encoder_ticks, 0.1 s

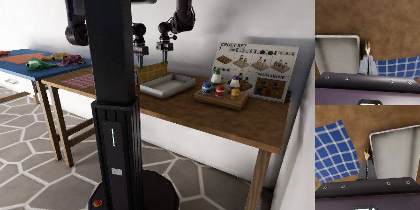R joints 30 -1 -17 57 -64 -82 -66, 529 -69 940, 0 0 -100, -56 -83 0, 2. L joints -7 2 -25 101 -26 -94 17, 359 46 940, 0 1 -100, 56 83 1, 2. Torso joints 946. Base. Camera -805 -332 1232, 89 21 -41, 23 -97 -1
2395,2031,1851,2696,1317,1116,1297,2,1964,2069,1764,3199,1753,979,2238,2,946,0,0,2048

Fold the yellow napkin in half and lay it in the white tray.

2394,2031,1850,2698,1316,1114,1299,2,1961,2070,1766,3201,1752,979,2237,3,946,1,-38,2076
